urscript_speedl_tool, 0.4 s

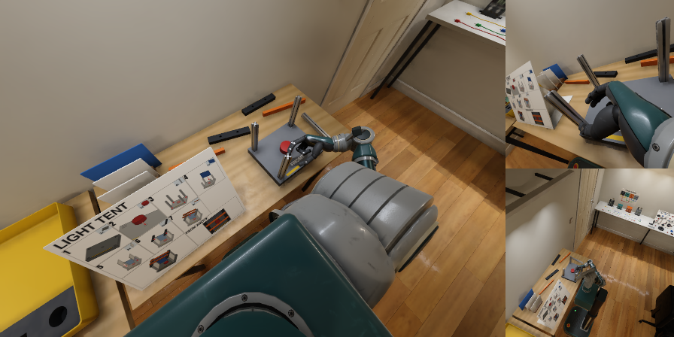R 157 539 312, -72 42 -56, -62 -1 79, 41, tips 15 19 124, 23 75 125, 7 75 126, -10 40 66, -21 39 59. Base. Head -35 63. Camera 662, 0 90 45, 100 0 0

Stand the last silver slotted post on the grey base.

speedl(in_tool([-0.044, 0.026, -0.086, 0.19, -0.41, -0.49]), a=5)
rq_move(147)
set_thumb([0.000, 0.000, 0.000])
set_index([0.000, 0.000, 0.000])
set_middle([0.000, 0.000, 0.000])
set_ring([0.000, 0.000, 0.000])
set_little([0.000, 0.000, 0.000])
set_base([0.000, 0.000, 0.000])
set_head([0.00, 0.00])
